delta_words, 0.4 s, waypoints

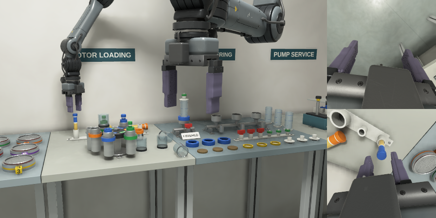R -418 247 1385, 0 100 0, -54 0 -84, 39. L 52 93 576, 0 100 0, -72 0 69, 94. Base. Camera 394, 0 18 98, 100 0 0

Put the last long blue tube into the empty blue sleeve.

R right 2 down 19 near 1 tipaway 0 L right 0
